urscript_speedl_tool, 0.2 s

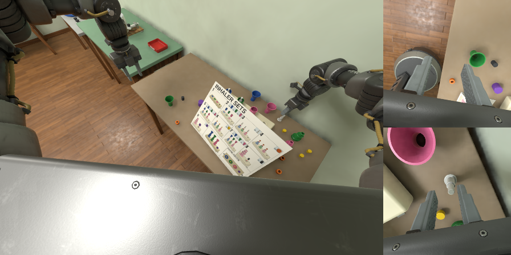R 557 621 438, 0 100 1, 91 0 42, 31. L -279 431 522, 0 100 0, 77 0 64, 45. Camera 1543, 0 88 47, 100 0 0

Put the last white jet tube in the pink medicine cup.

speedl(in_tool([-0.026, 0.020, 0.011, -0.01, -0.02, 0.00]), a=5) # right
rq_move(184) # right
speedl(in_tool([0.000, 0.000, 0.000, 0.00, 0.00, 0.00]), a=5) # left
rq_move(151) # left
